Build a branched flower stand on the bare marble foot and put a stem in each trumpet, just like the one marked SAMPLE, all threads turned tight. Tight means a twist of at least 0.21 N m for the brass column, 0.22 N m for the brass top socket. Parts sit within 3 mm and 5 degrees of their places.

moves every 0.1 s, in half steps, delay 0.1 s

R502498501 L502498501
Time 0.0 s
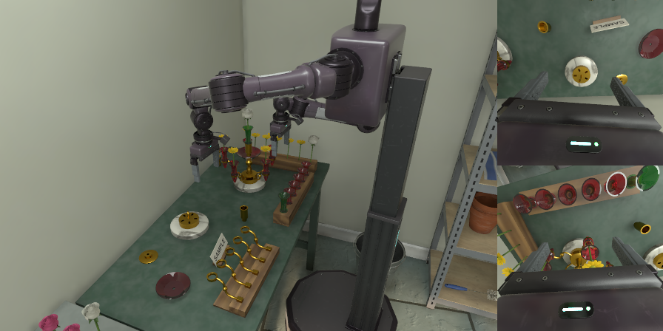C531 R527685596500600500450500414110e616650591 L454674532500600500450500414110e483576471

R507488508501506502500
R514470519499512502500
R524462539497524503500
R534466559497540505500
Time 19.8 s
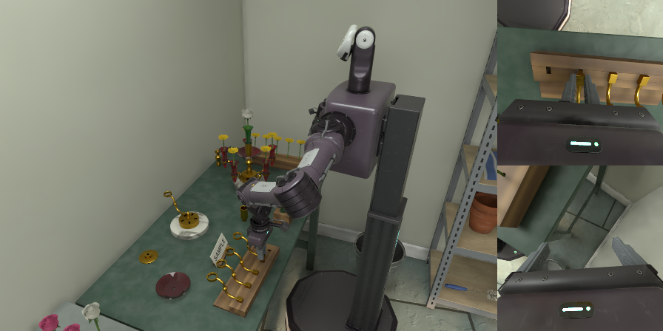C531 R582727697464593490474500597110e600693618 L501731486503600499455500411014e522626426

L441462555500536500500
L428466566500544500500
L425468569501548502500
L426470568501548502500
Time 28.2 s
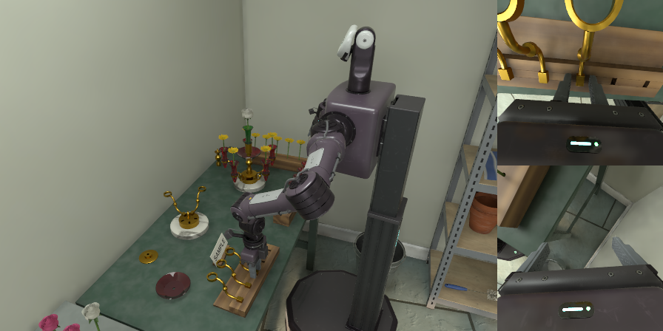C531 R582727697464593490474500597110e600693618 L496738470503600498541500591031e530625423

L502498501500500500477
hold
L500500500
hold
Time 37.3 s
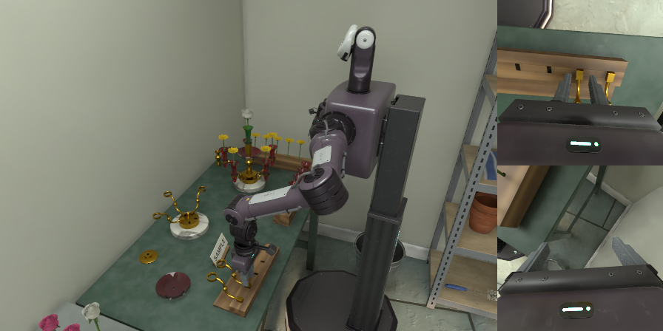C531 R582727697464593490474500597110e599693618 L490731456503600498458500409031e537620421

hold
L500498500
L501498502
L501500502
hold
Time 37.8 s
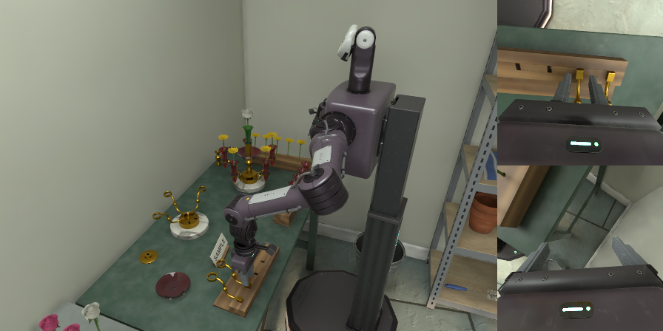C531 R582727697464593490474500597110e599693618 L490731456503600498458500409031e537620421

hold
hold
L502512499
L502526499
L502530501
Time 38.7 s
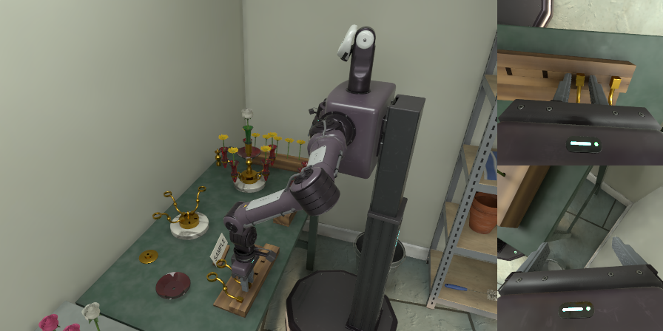C531 R582727697464593490474500597110e599693618 L489738456504600498458500409025e532621423

hold
hold
L502494499
L502476499
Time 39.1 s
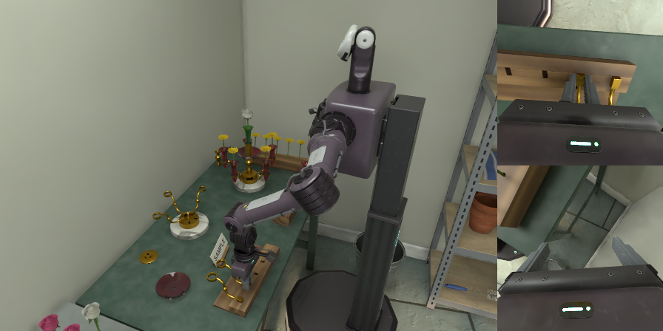C531 R582727697464593490474500597110e599693618 L489738456504600498458500409014e532621422

L501458504500502500500
L491454519501516502500
L477460536501534502500
L466468554500548500500
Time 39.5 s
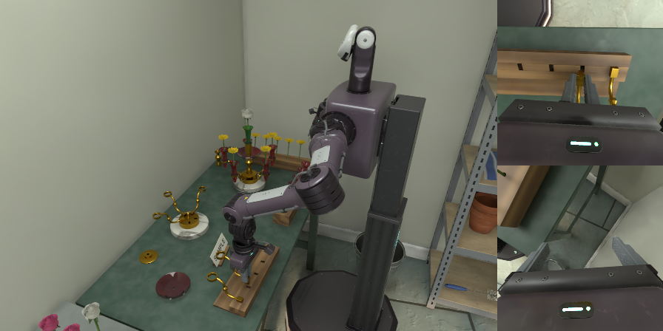C531 R582727697464593490474500597110e600693618 L487729460503600498447500415014e534620422

L459474565500560500500
L458476569500564500500
L458476569501564502500
L460476568502564501500
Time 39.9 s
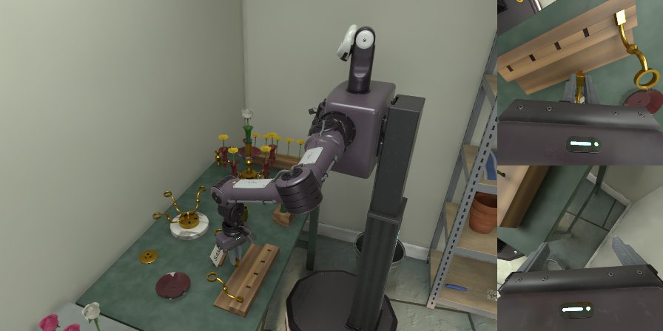C531 R581727697464593490474500597110e599693618 L477724475502600497414500450014e521623427

L460476568502564501500
L458478569501564502500
L458482569501562502500
L458490569500564500500
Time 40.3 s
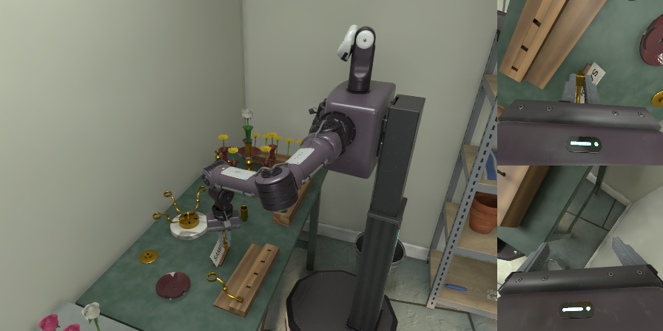C531 R582727697464593490474500597110e600693618 L468720490500600498400500497014e508627435

L460494568500564500500e439506554
L460496568502564501500
L459498567502564501500
L461500566500564500500
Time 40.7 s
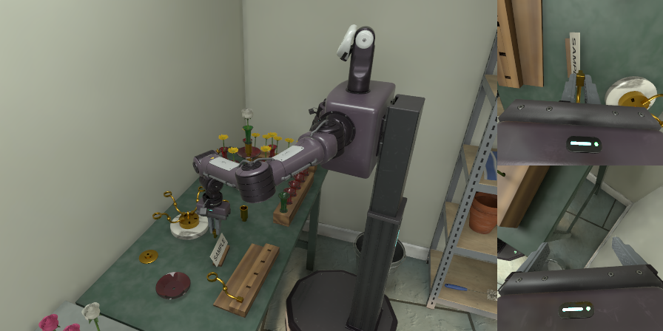C531 R582727697464593490474500597110e600693618 L458720505499600498411500545014e496628447

L458500569500564500500
L458500569502564499500
L460500568502564499500
L462500568502564499500
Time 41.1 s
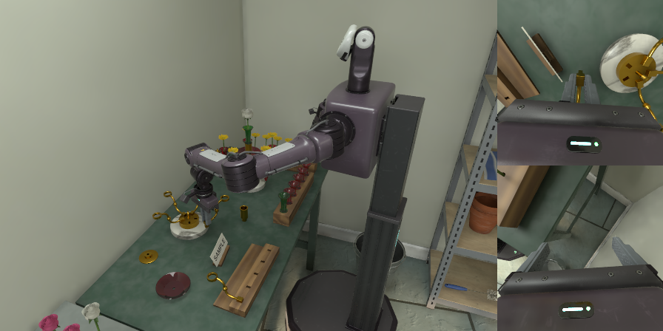C531 R582727697464593490474500597110e600693618 L449720521499600499444500583014e487630462

L462500568502564499500e469492578
L459500567500564500500e469480591
L459498565501562502500e475482589
L468508553501550502500
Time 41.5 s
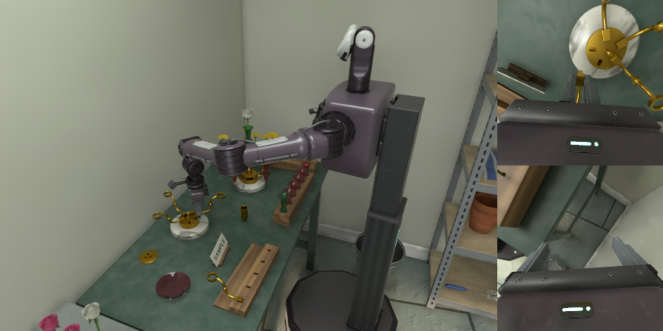C531 R582727697464593490474500597110e600693617 L439721536500600499490500599014e480627480

L478518538502536499500
L489528518502522499500
L495528506
L502516499500502500500
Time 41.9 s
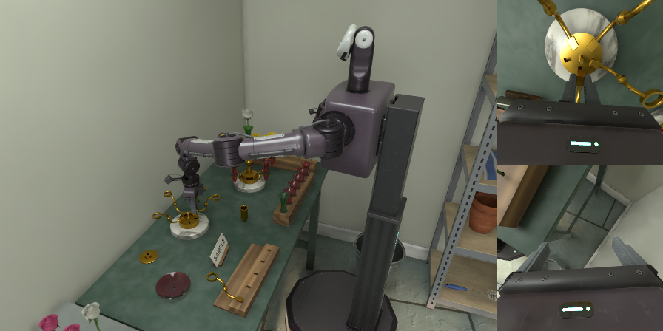C531 R582727697464593490474500597110e600693617 L436727542500600500508500600014e480629489

L504504499
hold
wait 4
L503496497
hold
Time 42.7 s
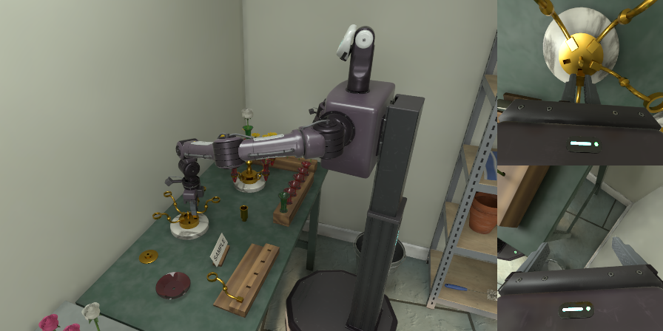C531 R582727697464593490474500597110e600693617 L436727542500600500509500600014e479629489

L501498498
L501498498
hold
L502500499
L502504499
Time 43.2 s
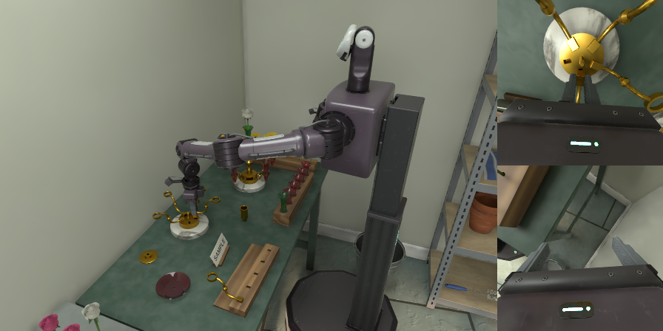C531 R582727697464593490474500597110e600693618 L436727542500600500508500600014e479629489

L502508499
L501510498
L503512497
L503516497
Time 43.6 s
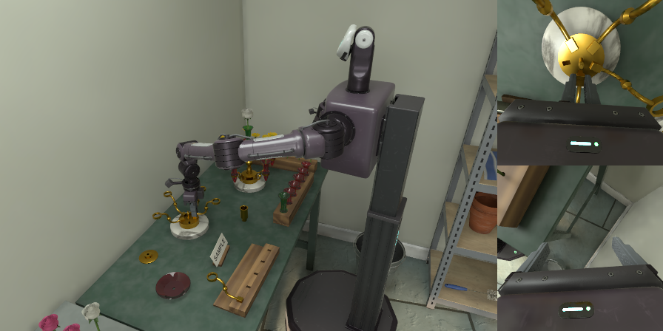C531 R582727697464593490474500597110e600693618 L436730542500600500509500600014e480631490

L501520498
L501518498
L500512500
hold
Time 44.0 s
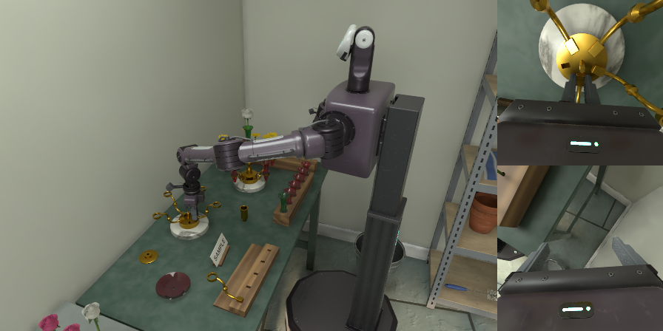C531 R582727697464593490474500597110e600693618 L436734542500600500508500600014e480633491

hold
hold
L501500498500500500510
L501500498500500500509
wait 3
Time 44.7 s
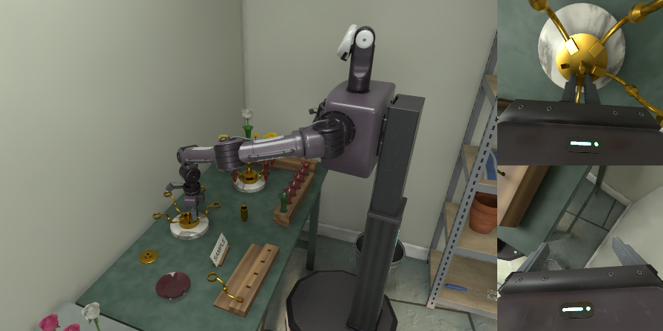C531 R582727697464593490474500597110e600693618 L436734542500600500508500600015e480633491

L502500499
L502496499
L503476497
L504452493500502500508
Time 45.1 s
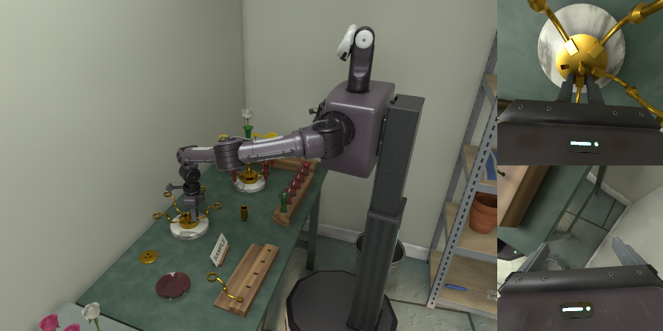C531 R582727697464593490474500597110e600693618 L436734542500600500508500600023e480632490

L513438475
L524436453500504500500
L532444432500506500500
Re499500502 L538456418500508500500e519464419
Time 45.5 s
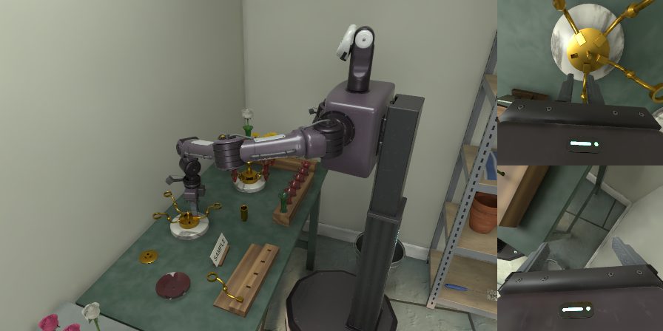C531 R582727697464593490474500597110e600693618 L439721535500600500511500599025e481625476

L543476408499508498500e528468419
L546492405499510496500e533486417
L546498405499510498500e541498421
L545498405499508498500
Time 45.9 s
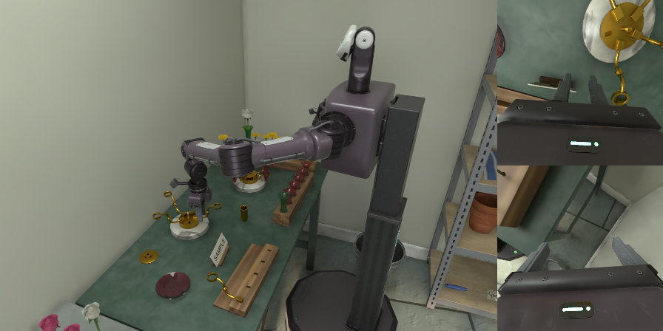C531 R582727697464593490474500597110e600693618 L449716515501600500518500598031e490621456

L546500405499510498500
L546498405499510498500
L546498405499508498500
L546498405499508498500
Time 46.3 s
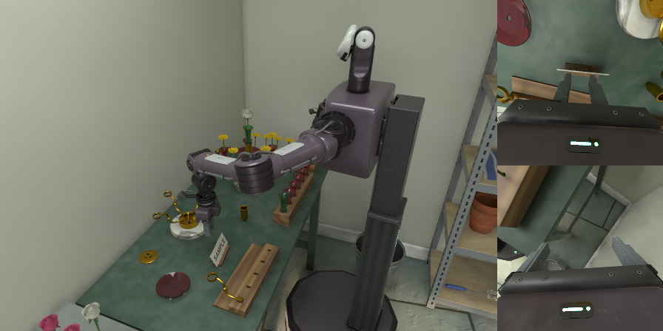C531 R582727697464593490474500597110e600693618 L457716496501600499524500597031e500622442

L545498407499510498500
L545498405499510498500
L547500406499510498500
L549500406499510498500
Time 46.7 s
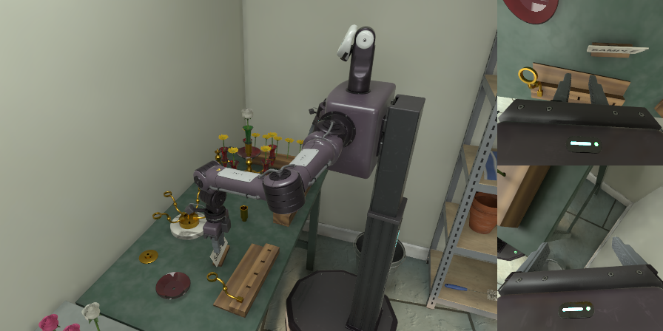C531 R582727697464593490474500597110e600693618 L468716472503600499532500595031e523627426

L547502406500508500500e574488469
Re498500501 L545508407498508501500e566466478
L539524415498508499500e547468488
L533540429499508498500
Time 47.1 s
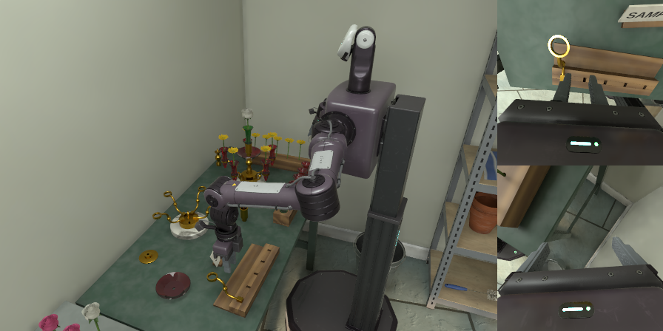C531 R582727697464593490474500597110e599693618 L477717454503600499538500593031e536624421

L525546451
L516544470
L509538487
L505532496
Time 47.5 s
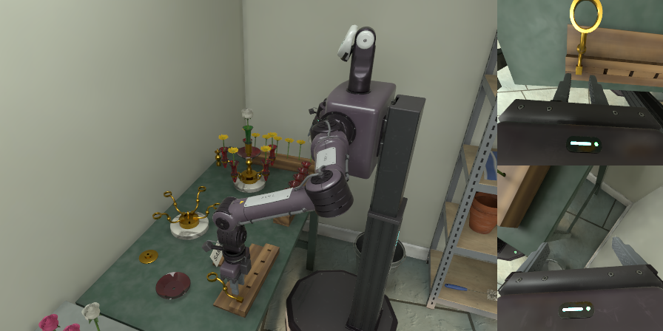C531 R582727697464593490474500597110e599694618 L483728442504600499541500591031e539621421

L504518499
L502504499501502502500
hold
hold
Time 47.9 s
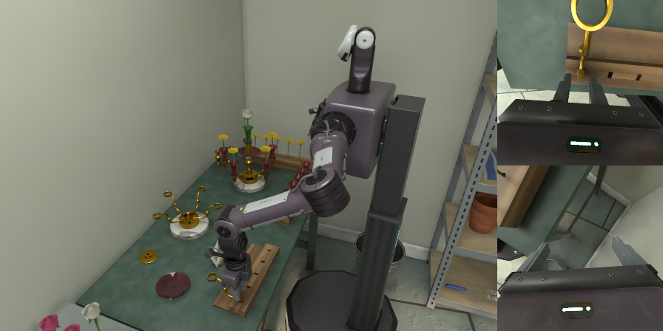C531 R582727697464593490474500597110e599694618 L483731441503600499542500591031e539621421

hold
hold
L501498502
L501498504
hold
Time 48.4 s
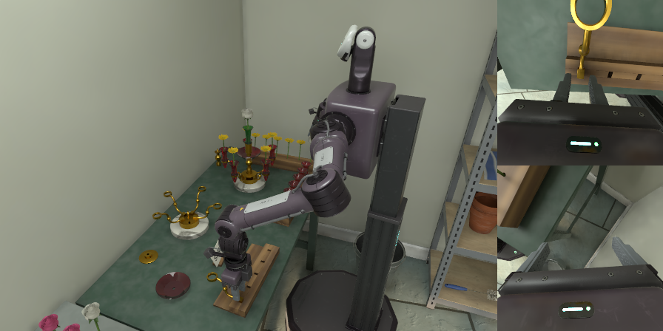C531 R582727697464593490474500597110e599694618 L483731442503600499542500591031e539621421

hold
hold
L502514499
L504528499
L504530499
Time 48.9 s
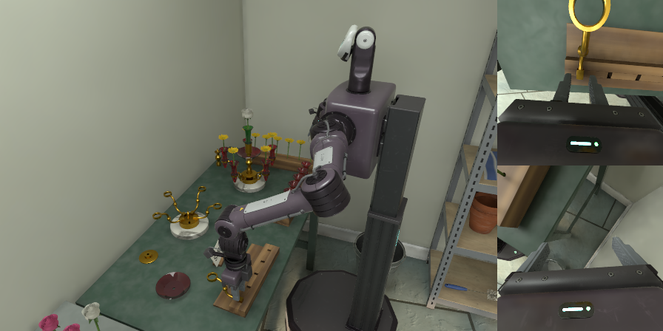C531 R582727697464593490474500597110e599694618 L483734442503600499542500591031e537621421

L504526499500498500477
L502514501
hold
L502498499
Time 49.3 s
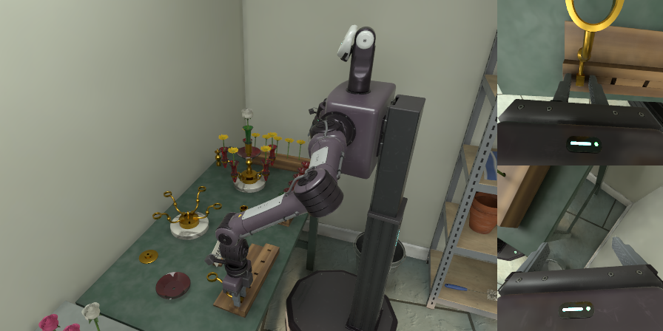C531 R582727697464593490474500597110e599694618 L483738442504600499541500591031e534622422

hold
hold
hold
hold
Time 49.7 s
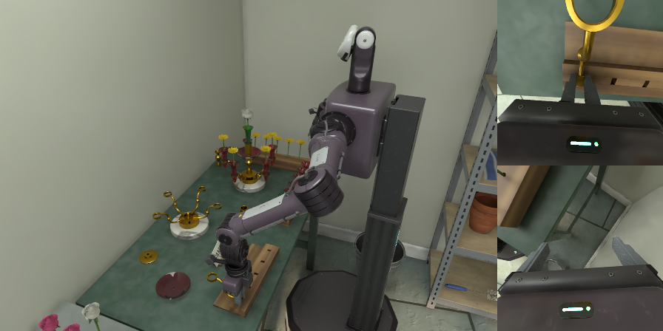C531 R582727697464593490474500597110e599694618 L483738442504600499541500591014e535622422

L502494501
L502476501e515504495
L497456505500498500500
L489452524500484500500
L475460549499468502500
